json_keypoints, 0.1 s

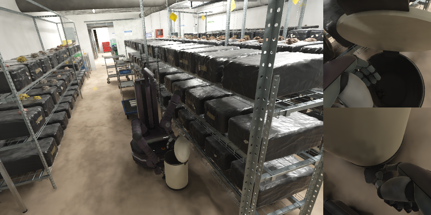R 346 -19 71, -66 43 -62, 73 18 -66, 0, tips 35 89 106, 29 116 140, 5 32 68, -8 30 61, -21 31 56. L 485 77 441, 17 -38 -91, -24 -91 34, 64, tips 15 -3 140, 21 -82 141, 4 -81 141, -13 -82 136, -28 -85 121. Camera 1925 -390 1547, -89 24 -39, 30 95 -8
{"right": {"points": [425.5, -70.0, 144.5, 338.7, -20.7, 77.1, 353.3, -17.2, 63.9], "thumb": [34.7, 88.7, 105.7], "index": [29.1, 115.5, 139.8], "middle": [5.4, 31.6, 67.5], "ring": [-8.4, 29.6, 61.5], "little": [-21.2, 30.6, 55.9]}, "left": {"points": [464.8, 123.0, 550.1, 475.5, 39.0, 455.3, 495.4, 115.2, 427.0], "thumb": [15.1, -2.6, 139.6], "index": [20.6, -81.6, 141.0], "middle": [4.2, -81.0, 140.9], "ring": [-12.7, -81.7, 136.0], "little": [-27.6, -84.5, 120.5]}}

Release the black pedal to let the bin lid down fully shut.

{"right": {"points": [426.8, -70.5, 138.6, 338.7, -22.0, 72.3, 353.0, -18.9, 58.7], "thumb": [34.8, 89.5, 105.4], "index": [24.1, 134.9, 132.0], "middle": [5.5, 31.3, 67.9], "ring": [-8.4, 29.6, 61.4], "little": [-21.5, 30.3, 56.4]}, "left": {"points": [443.5, 127.8, 599.4, 463.5, 41.4, 508.3, 476.3, 117.9, 477.0], "thumb": [15.3, -2.0, 139.7], "index": [20.6, -81.8, 141.0], "middle": [4.2, -81.5, 140.9], "ring": [-12.7, -81.9, 136.1], "little": [-27.5, -84.4, 120.8]}}
